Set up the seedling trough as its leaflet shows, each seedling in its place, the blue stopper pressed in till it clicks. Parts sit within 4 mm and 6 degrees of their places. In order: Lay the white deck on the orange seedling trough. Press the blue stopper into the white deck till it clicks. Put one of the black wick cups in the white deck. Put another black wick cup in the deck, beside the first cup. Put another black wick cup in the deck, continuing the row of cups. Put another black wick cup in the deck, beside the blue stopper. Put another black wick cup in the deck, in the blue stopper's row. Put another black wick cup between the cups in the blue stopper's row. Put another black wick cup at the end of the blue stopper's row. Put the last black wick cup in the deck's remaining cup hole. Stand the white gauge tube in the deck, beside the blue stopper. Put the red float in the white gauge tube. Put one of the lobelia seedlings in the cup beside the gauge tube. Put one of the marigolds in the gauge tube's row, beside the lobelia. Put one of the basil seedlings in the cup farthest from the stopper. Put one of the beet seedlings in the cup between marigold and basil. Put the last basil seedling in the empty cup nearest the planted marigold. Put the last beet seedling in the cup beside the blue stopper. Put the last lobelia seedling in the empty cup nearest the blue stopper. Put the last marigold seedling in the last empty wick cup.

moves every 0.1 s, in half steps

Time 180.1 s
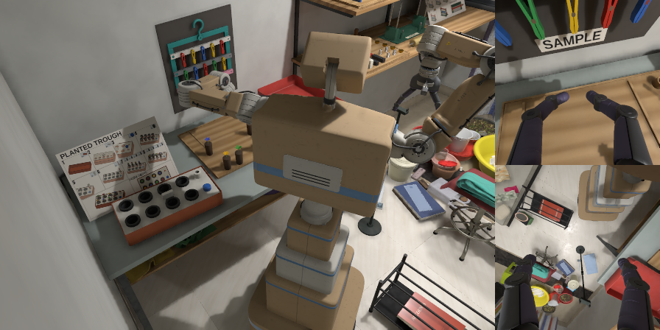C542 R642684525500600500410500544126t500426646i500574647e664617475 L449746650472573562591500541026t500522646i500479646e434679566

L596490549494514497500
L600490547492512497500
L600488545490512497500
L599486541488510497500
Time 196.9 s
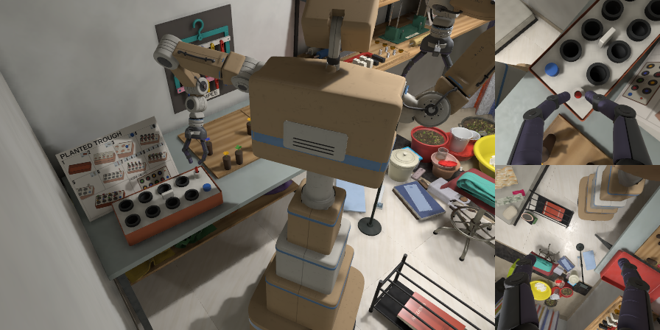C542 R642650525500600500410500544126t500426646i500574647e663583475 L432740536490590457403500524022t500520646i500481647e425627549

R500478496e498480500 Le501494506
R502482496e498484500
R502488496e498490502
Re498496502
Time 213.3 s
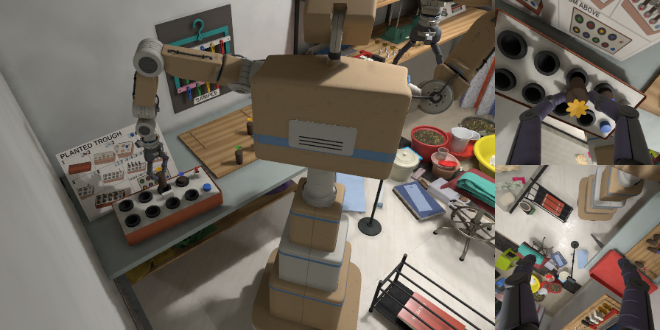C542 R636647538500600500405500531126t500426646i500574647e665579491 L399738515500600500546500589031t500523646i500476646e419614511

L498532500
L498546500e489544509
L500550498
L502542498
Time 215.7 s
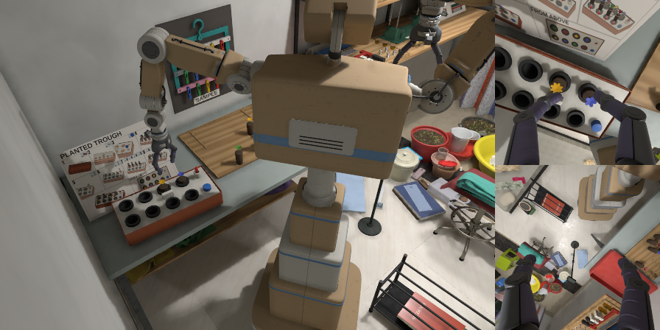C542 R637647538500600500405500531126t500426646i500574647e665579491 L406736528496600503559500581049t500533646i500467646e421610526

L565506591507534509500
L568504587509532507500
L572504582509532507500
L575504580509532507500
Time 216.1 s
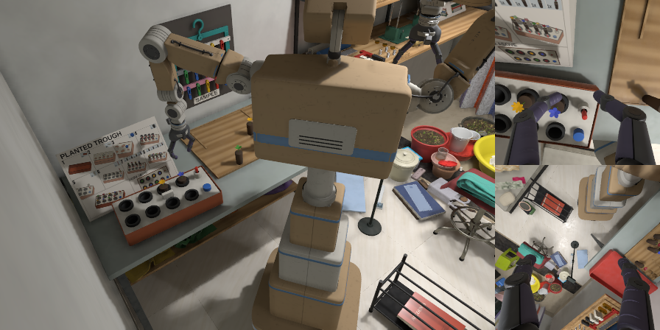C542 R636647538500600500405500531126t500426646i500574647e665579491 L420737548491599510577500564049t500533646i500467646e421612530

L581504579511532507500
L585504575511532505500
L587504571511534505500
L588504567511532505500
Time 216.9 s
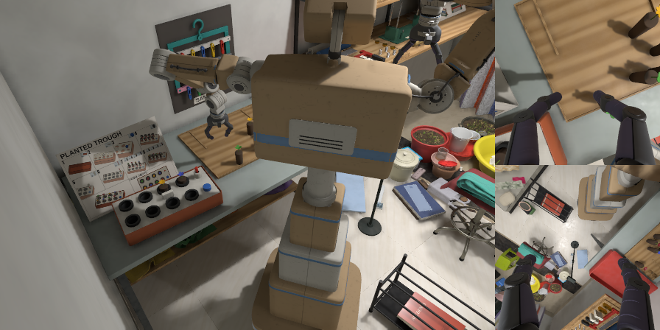C542 R636647538500600500405500531126t500426646i500574647e665579491 L457740578494596529598500521049t500533646i500467646e421637541

L602504545512532501500
L603504541512532501500
L605504536512532501500e543578543
L604506530512532501500e547568545
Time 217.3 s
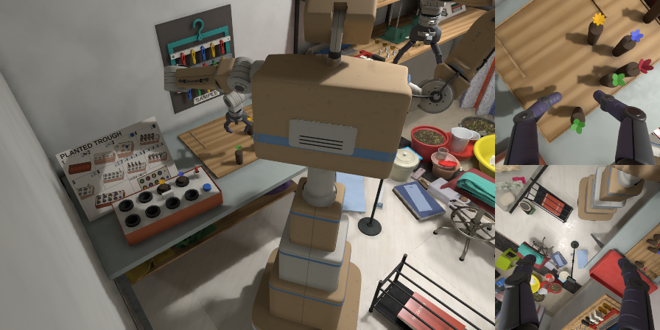C542 R636647538500600500405500531126t500426646i500574647e665579491 L479742588501593537600500498049t500533646i500467646e428655549

L595506525512528499500e546558535
L578506517510522499500
L560506511506518499500
L535508506504512500500
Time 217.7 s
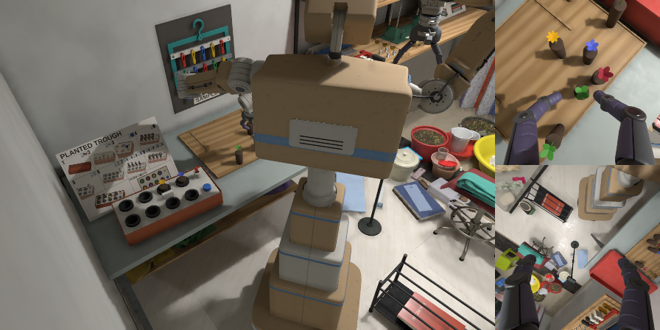C542 R636647538500600500405500531126t500426646i500574647e665579491 L496744593508590542598500480049t500533646i500467646e436665555

L514508500
L502506498
hold
hold
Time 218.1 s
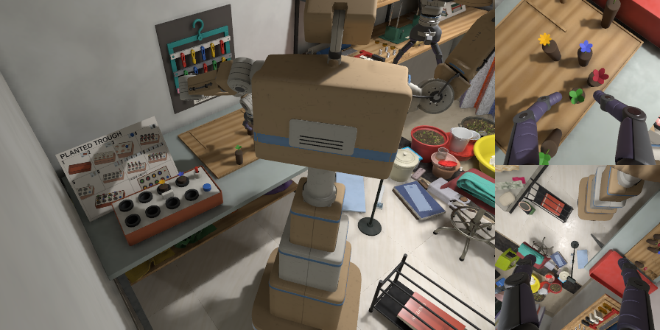C542 R636647538500600500405500531126t500426646i500574647e665579491 L497745594509590543598500478049t500533646i500467646e437666555

L502500496
L500518496500500498500
L498534498
L496530498
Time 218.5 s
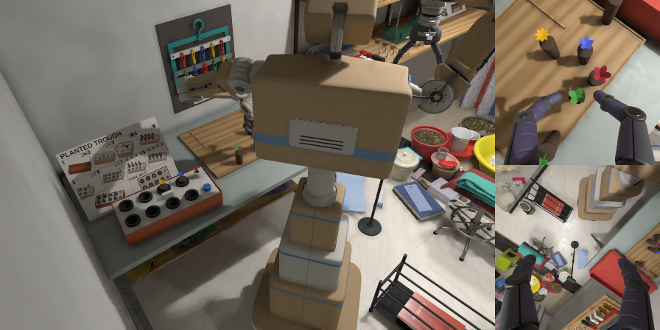C542 R637647538500600500405500531126t500426646i500574647e665579491 L497749593510590542598500478049t500533646i500467646e436668553

L496520498
L498526498
L500536498t500495500i500505500
L502534496
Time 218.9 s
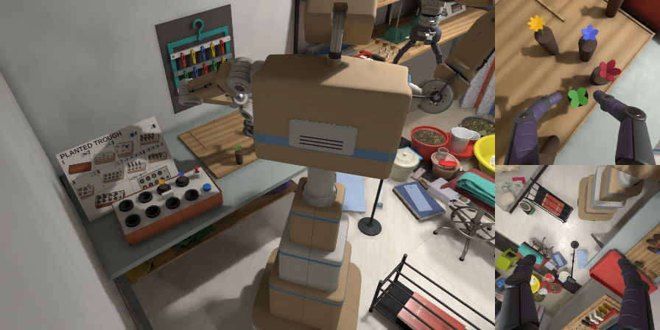C542 R636647538500600500405500531126t500426646i500574647e665579491 L497756594510590542598500478048t500532646i500468646e436670552

L500522498t500495500
L500510498t500495500i500505500
Lt500495500i500505500
Lt500495500
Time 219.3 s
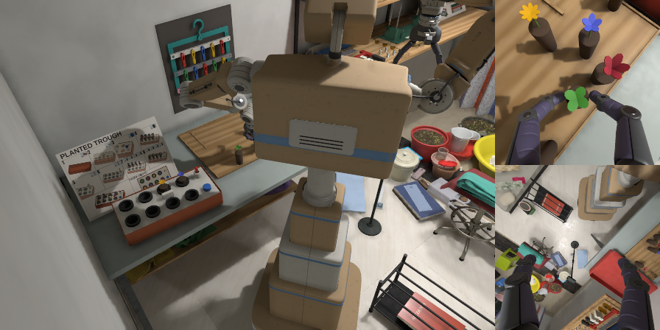C542 R636647538500600500405500531126t500426646i500574647e665579491 L497760594510590542598499478035t500526646i500474646e437672551

Lt500498500i500505500
L502494498t500496498i500507498
L502488498t500491497i500514496
L500476498t500486495i500519493
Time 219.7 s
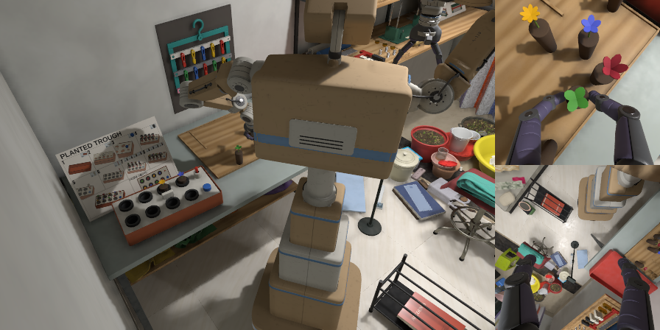C542 R636647538500600500405500531126t500426646i500574647e665579491 L497759594510590543598499478032t500524646i500476646e437671551

L496452496500498500500
L487430495500494500500t500486496i500519494
L463424492500484500500
L436428487500474502500t500487496
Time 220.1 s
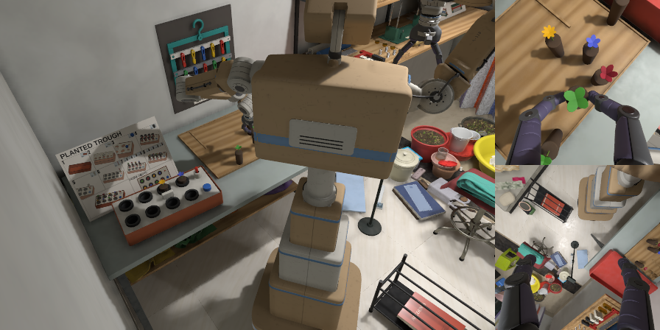C542 R636647538500600500405500531126t500426646i500574647e665579491 L495748593509590543598499481031t500523646i500476646e433665552

L418444483500466502500
L407462480500462502500
L407478476498462500500
L406484472498462500500
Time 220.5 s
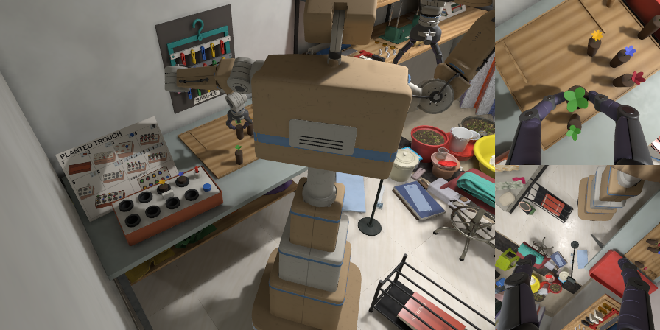C542 R636647538500600500405500531126t500426646i500574647e665579491 L475738589497590544600499509031t500523646i500476646e426652548

L408488470500462502500
L410490468500462502500
L412490466500462500500
L411490464500462500500
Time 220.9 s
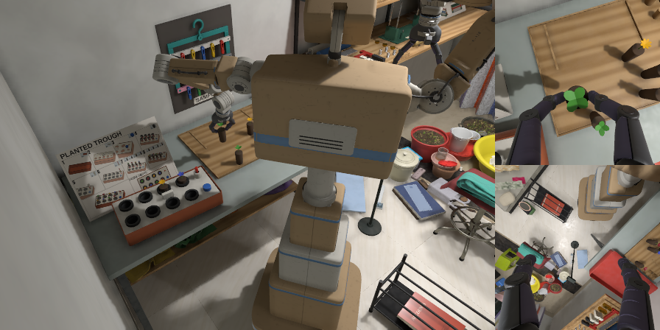C542 R636647538500600500405500531126t500426646i500574647e665579491 L457736584486590542594500533031t500523646i500476646e421638541

L415490461498462502500
L415490457498462502500
L416490455500462500500
L418490453500464500500
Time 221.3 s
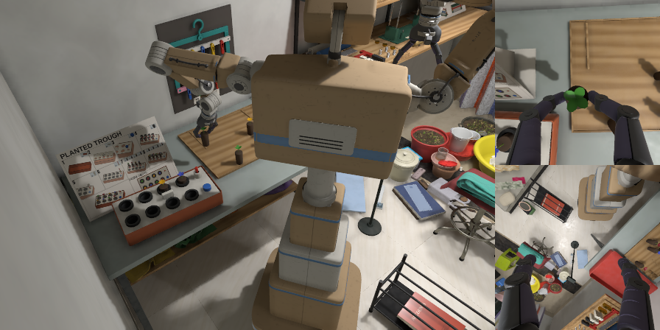C542 R636647538500600500405500531126t500426646i500574647e665579491 L436735574473590535579500561031t500523646i500476646e420626537

L418490451500462502500
L421490447500462502500
L423490444500462500500
L423490442500464500500
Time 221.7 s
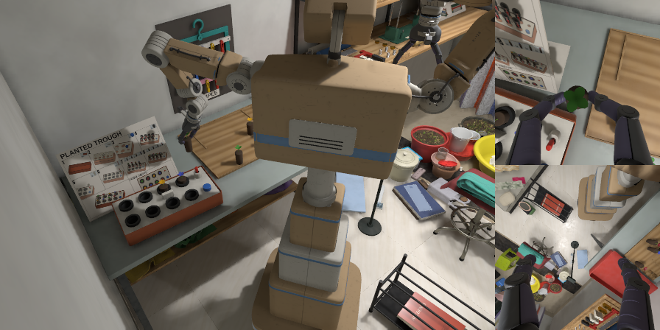C542 R636647538500600500405500531126t500426646i500574647e665579491 L419733563465590526559500581031t500523646i500476646e421617534

L427490440500464500500e502474482
L426488436500462502500
L432488435500462502500
L434490433500462500500
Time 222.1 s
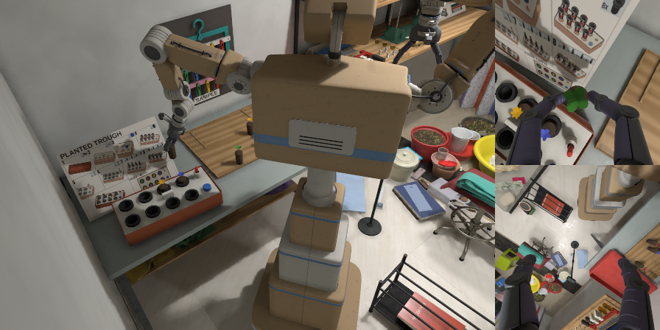C542 R636647538500600500405500531126t500426646i500574647e665579491 L403732550459590516535500594031t500523646i500476646e422612531

L434490431500462500500
L435490427498462500500
L439488424498462500500
L441488424500462502500
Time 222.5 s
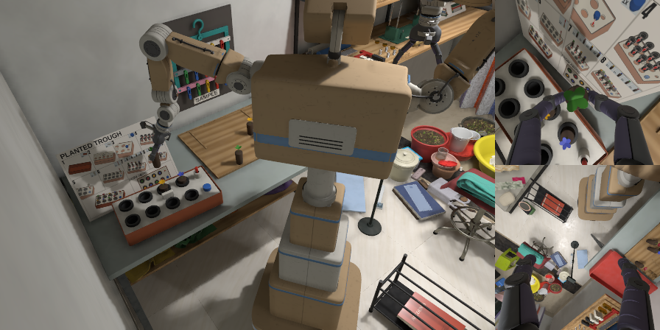C542 R636647538500600500405500531126t500426646i500574647e665579491 L391731537456590505511500599031t500523646i500476646e422610530

L443490424500464502500
L445490422500462500500
L449490419500462500500
L451492419500462500500e492514487
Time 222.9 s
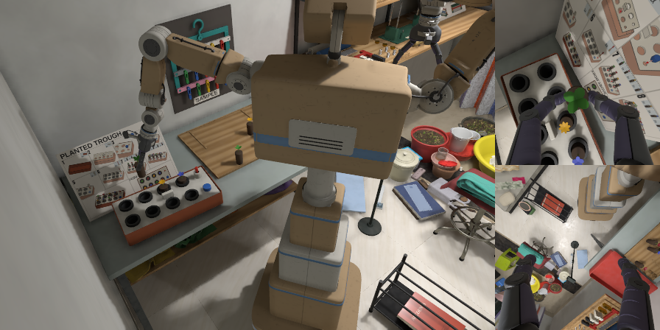C542 R636647538500600500405500531126t500426646i500574647e665579491 L377729519457590491481500598030t500523646i500476646e422611528

L452496415500462500500
L454502417498464500500
L459512422498466502500
L468524433500470502500
